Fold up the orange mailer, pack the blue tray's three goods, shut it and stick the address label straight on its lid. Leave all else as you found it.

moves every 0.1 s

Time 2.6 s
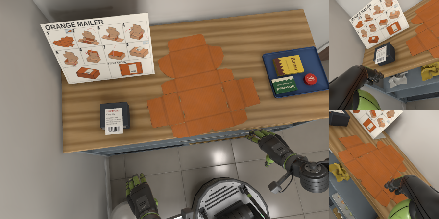C576 R590707263501600501452500588096t515488623i521606624m504606625r487607622l472604602e676649260 L490702225501600499549499413096t515512623i521394624m504394625r487393622l472396602e491697143

R501499500 L502499500
B503503496
L501498499 B510511485
R500500500 L499499500 B519521470
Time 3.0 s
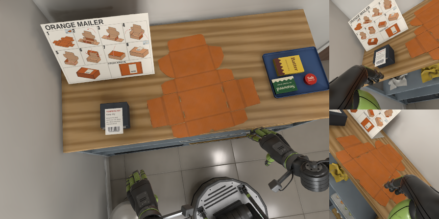C576 R591707265500600501455499589096t515488623i521606624m504606625r487607622l472604602e675649260 L489701229500600500546500411096t515512623i521394624m504394625r487393622l472396602e488697146

B528531457
B536538448
B540541442
B542542439
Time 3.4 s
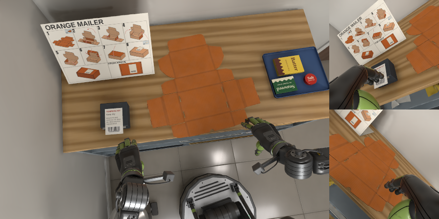C576 R584707276501600500470500595096t515488623i521606624m504606625r487607622l472604602e669649257 L478702257501600499531499405096t515512623i521394624m504394625r487393622l472396602e467697173

B540540441
B535536448
B528530458
B520521470
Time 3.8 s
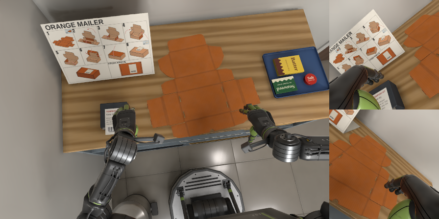C576 R582708287501600500485500599096t515488623i521606624m504606625r487607622l472604602e663649254 L474702285501600499516499401096t515512623i521394624m504394625r487393622l472396602e449697204

B510511484
hold
hold
hold
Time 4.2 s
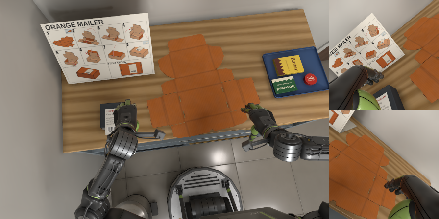C576 R583707287501600501486500599096t515488623i521606624m504606625r487607622l472604602e662649254 L476701286500600500514500401096t515512623i521394624m504394625r487393622l472396602e447697210

hold
hold
hold
hold
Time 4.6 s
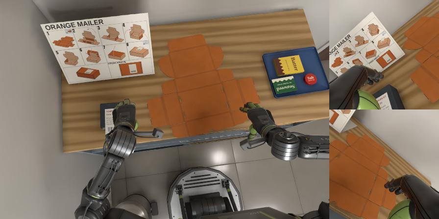C576 R582708288501600500486500599096t515488623i521606624m504606625r487607622l472604602e661649254 L474702287501600499515499401096t515512623i521394624m504394625r487393622l472396602e447697210

hold
hold
hold
R501497500 L501497500
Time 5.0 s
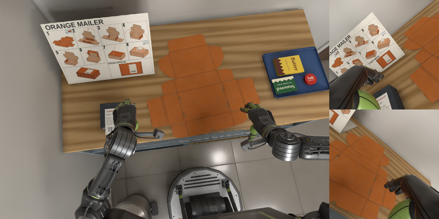C576 R582707287501600500486500599096t515488623i521606624m504606625r487607622l472604602e662649254 L475701287500600499515499401096t515512623i521394624m504394625r487393622l472396602e447697210

R501491499e499491500 L501490500e500491500
R501482499e500482500 L501482499e500483500
R501475499e500478500 L501475498e500478501
R501474499e500479500 L501474499e501478502
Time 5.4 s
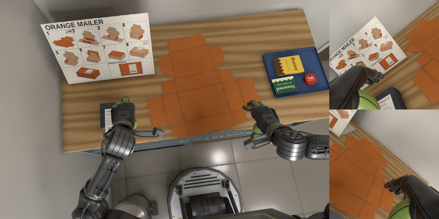C576 R582699287501600500486500599096t515488623i521606624m504606625r487607622l472604602e662642254 L475693287500600499515499401096t515512623i521394624m504394625r487393622l472396602e447691210

R501476499e500479500 L501475499e501478502
R501478499e500479500 L502478499e500479501
R501480499e500480500 L502480499e500480500
R502481499e500481501 L501481499e500481500
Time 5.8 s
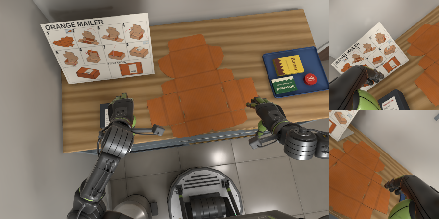C576 R582690287501600500486500599096t515488623i521606624m504606625r487607622l472604602e662633254 L475684287500600499515499401096t515512623i521394624m504394625r487393622l472396602e447681211

R502486498e500482502 L501485499e499482497
R501493499 L502492499
hold
hold
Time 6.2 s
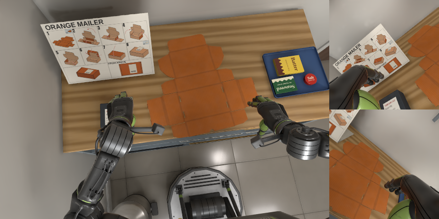C576 R582687287501600500486500599096t515488623i521606624m504606625r487607622l472604602e661628254 L475682287500600499515499401096t515512623i521394624m504394625r487393622l472396602e447676210

hold
hold
L501498499
R502499499 Lt500503499i500496498m500498499
Lt500511495i500486493m500492496r500495498l500498499
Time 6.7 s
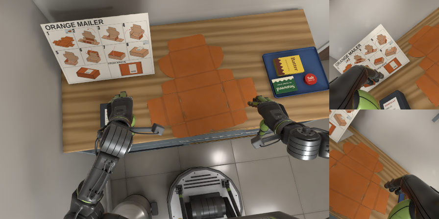C576 R582687287501600500486500599096t515488623i521606624m504606625r487607622l472604602e662628254 L475681287500600499515499401096t515514622i521393624m504392625r487393621l472396602e447676210

Lt500518489i500481488m500485491r500489494l499493495
Lt500519487i500481487m500485489r500481487l498485488
Lt502513488i500487488m500485488l498484485
Lr500492493l499489489
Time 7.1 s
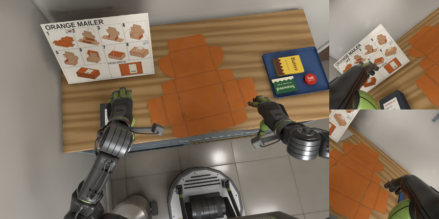C576 R582687287501600500486500599096t515488623i521606624m504606625r487607622l472604602e662628254 L475681287500600499515499401096t516535608i521372609m504373611r487374609l470381590e447676210

Lt500503496m500494495r500494494
R501499499 Lt498501499l499496496
hold
Rt500497499i500504498m500502499 Ll499496496
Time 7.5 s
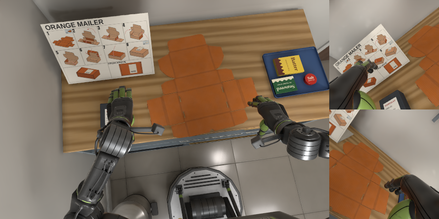C576 R582687287501600500486500599096t515488623i521606624m504606625r487607622l472604602e662628254 L475681287500600499515499401096t515536606i521370607m504370608r487370604l470378587e447676210

Rt499489495i500513494m500508496r500505498l500502499 Ll499497496
Rt499482490i500518489m500513492r500509495l499507495
Rt502481486i500521484m500519486r500518488l499513489
Rt502486489m500513490r500518486l498515486
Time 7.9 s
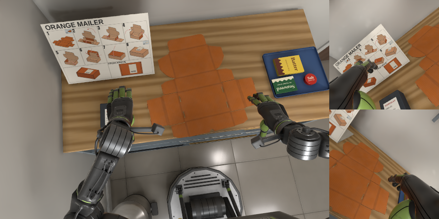C576 R582687287501600500486500599096t516468611i521626613m504624614r487621613l471613596e662628254 L475681287500600499515499401096t515536606i521370607m504370608r487369604l469375583e447676210

Rt500493493m500510492l499512489
Rt498498497m500505496r500507494
Rl499504495
R502501501t500504504i500493506m500493506r500494505l501493506 L503502500t500496504i500507506m500506505r500506505l502504505
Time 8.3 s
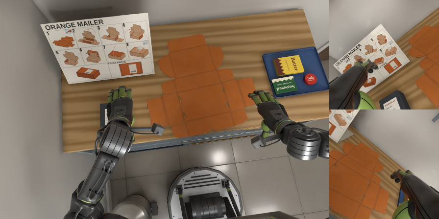C576 R582687287501600500486500599096t514464607i521630607m504630609r487631605l471621588e662628254 L475681287500600499515499401096t515536607i521370607m504370608r487370605l469375584e447676210

R506512514499499500500t501512509i500488510m500487510r500488510l501488511 L510516509499499500500t500488509i500513510m500512510r500512510l503509510
R510524529t501512509i500487510m500487510r500488510l501489509 L518532518499498500500t500488509i500513510m500512510r500511509
R512530537498498500500t500510507i500487509m500487509r500488509 L522540523498498500500t500491507i500513509m500512509r500511508l501510509
R512530537i500494504m500495503r500494504e504520511 L522540523498498500500t500495504i500506504m500511507r500510507l500510508
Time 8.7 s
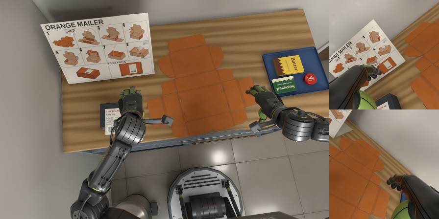C576 R586698300502600497484503599096t515478617i521614620m504614622r487615618l473605602e663636258 L482696295501600496517496402096t515523617i521386620m504385621r487384616l472387596e449681215

R512530535499498501500t500504502i500493504m500494503r500493504e503519510 L522539522499498500500t500496502i500507503m500506503r500504503l500504504
R511529533499497501500t500503502i500496502 L521538520499498499500t500496502i500504502m500504502r500504503l500504503
R511529534t500505503i500498501m500499501 L521539520499498499500t500495503
R511529535499498500500t500506501i500493502m500496501r500499500 L522540522499498500500t500497501i500502501m500503501
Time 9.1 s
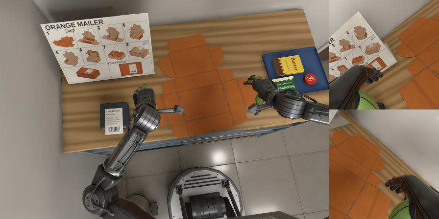C576 R590712316502600495481505598096t515483621i521609622m504610623r487610620l473605602e664645263 L491714305502600494520494402096t515518620i521391622m504391624r487389620l472393600e454688222

R511529536499498500500t500501500i500499500m500499500 L522540522499498500500t501485503i500511503m500506501r500501500
R511530536499498500500t500501500l499502499 L521540521499498500500t500498501i500499500m500499500
R511530535499498500500i500503499m500501500e490520511 L518541519499498500500t500502500i500496499
R510530533l499502498e488520511 L515543515499498500500i500495498
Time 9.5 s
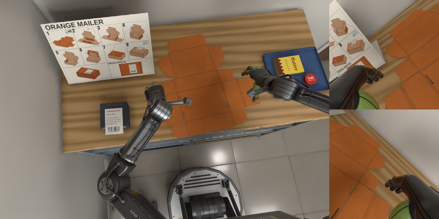C576 R595726332503600492478508597096t515485621i521608622m504609623r487610620l472606601e661654268 L499733315502600491523491403096t515514622i521392623m504391624r487390620l472393600e462697230

R508533530500499501500l500502499e487523511 L509546508
R507537524499498501500l500502498 L503545503
R504542514l499503498 L501528500
R501542505
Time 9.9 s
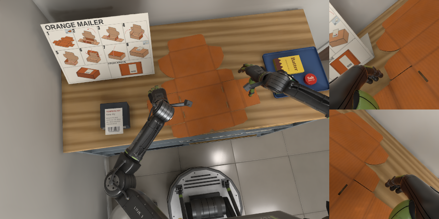C576 R598744341502600490476510596096t515485621i521609622m504609624r487610620l472606601e656665272 L501748317502600491524491403096t515515621i521391622m504390624r487390620l472393600e466704231

R500526500l499503498
R500507498 L500498498
hold
hold
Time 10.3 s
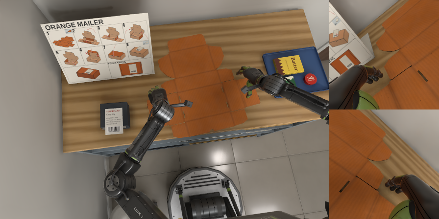C576 R598748341502600491476509597096t515485621i521609622m504609624r487610620l472607600e655669273 L501748316502600492524491403096t515515621i521391622m504390624r487390620l472393600e466704230

hold
hold
Rl500501499
R500498498 L501497499
Rl500502499
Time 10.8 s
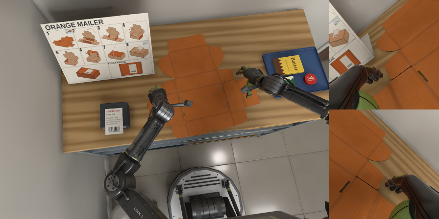C576 R597748341502600491476509597096t515485621i521609622m504609624r487610620l472606601e655669273 L501748316502600492524491403096t515515621i521391622m504390624r487390620l472393600e466704230

hold
L500499499
Rl500501499
R501504498 L501504498
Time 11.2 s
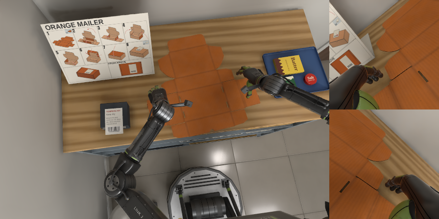C576 R597748341502600491476509597096t515485621i521609622m504609624r487610620l472607601e655669273 L501748317502600492524491403096t515515621i521391622m504390624r487390620l472393600e466704231

R503513496l500499500e498505501 L502513497
R504518496500501500500 L502518498
R501516498 L501517499
R500511499l499502499 L501511499
